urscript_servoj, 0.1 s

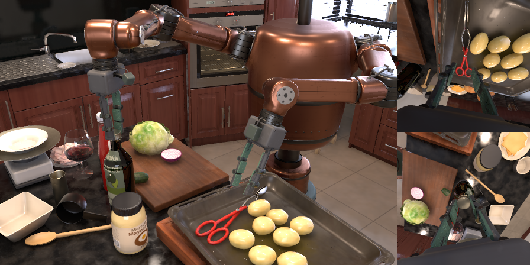R joints 104 70 -97 57 112 -95 107, 654 -552 278, 0 1 -100, 98 -19 -1, 35. L joints 90 17 -69 76 74 -71 30, 686 -181 155, 29 -31 -90, 73 68 0, 46. Torso joints 459. Camera 1575 -157 766, -88 -15 -46, -16 99 -1
servoj([1.8119, 1.2237, -1.6993, 0.9861, 1.9618, -1.6507, 1.8622]) # right
rq_move(190) # right
servoj([1.5671, 0.3031, -1.1988, 1.3237, 1.2992, -1.2427, 0.5214]) # left
rq_move(170) # left
set_torso([0.459])

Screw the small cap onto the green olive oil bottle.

servoj([1.8121, 1.2189, -1.7013, 0.9822, 1.9576, -1.6549, 1.8622]) # right
rq_move(143) # right
servoj([1.5571, 0.2872, -1.2078, 1.3005, 1.2898, -1.2273, 0.5128]) # left
